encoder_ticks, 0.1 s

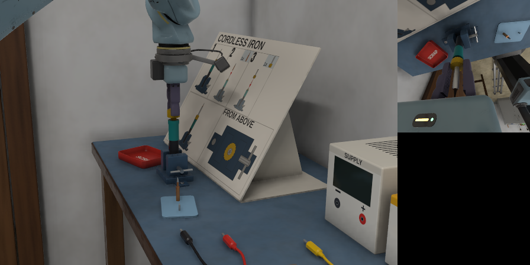R joints -31 55 29 68 -48 75 -135, 510 456 142, 0 -1 -100, -6 -100 1, 23. Torso joints 512. Camera 258 -509 359, 29 92 -26, 95 -30 0
1694,2672,2382,2826,1504,2902,507,23,512

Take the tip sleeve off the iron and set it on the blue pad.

1715,2687,2424,2813,1466,2920,268,0,512
